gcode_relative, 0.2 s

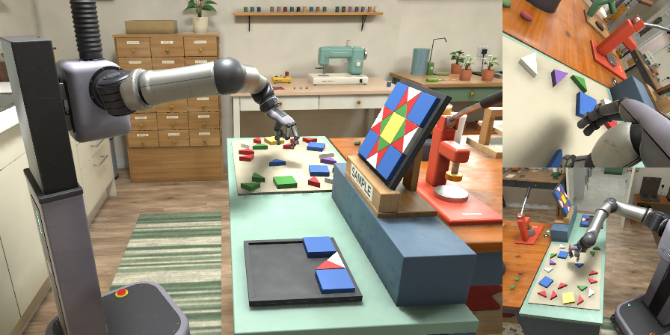R 528 -263 881, 1 0 -100, 34 -94 0, 35, tips 13 15 105, 20 63 106, 6 63 105, -8 34 55. Base. Camera -278 -1200 1269, 54 76 -36, 81 -58 0

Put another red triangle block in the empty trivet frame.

G91 G1 X-30.5 Y40.5 Z-6.2 A0.2 B0.2 C-10.8 S35.7
